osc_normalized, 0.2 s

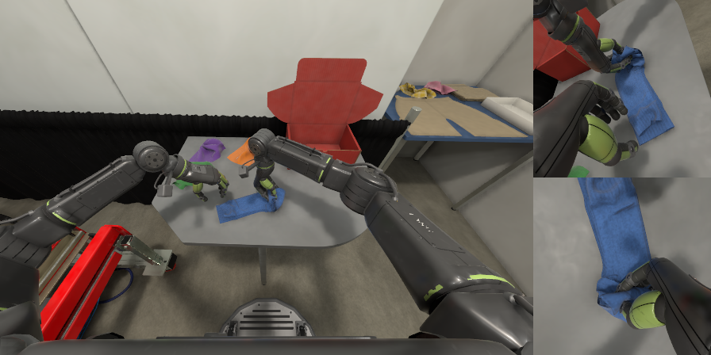R 476 -29 831, -38 -58 -72, 39 60 -69, 0, tips 10 51 119, 22 58 125, 4 63 127, -13 54 122, -28 55 110. L 453 178 878, 0 0 -100, -37 93 0, 40, tips 15 -19 124, 21 -75 125, 4 -74 125, -13 -75 122, -28 -77 109. Base. Head 0 48. Camera 102 2 1360, 67 0 -74, 0 -100 0

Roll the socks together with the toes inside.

[0.003, 0.007, -0.002, -0.032, 0.020, -0.002, 1.00, 0.000, 0.000, 0.000, 0.000, 0.000, 0.000, 0.000, 0.000, 0.000, 0.000, 0.000, 0.000, 0.000, 0.000, 0.000, 0.000, 0.000, 0.000, 0.000, 0.000, 0.000, 0.16, 0.000, 0.000, 0.000, 0.000, 0.000, 0.000, 0.000, 0.000, 0.000, 0.000, 0.000, 0.000, 0.000, 0.000, 0.000, 0.000, 0.000, 0.000, 0.000, 0.000]
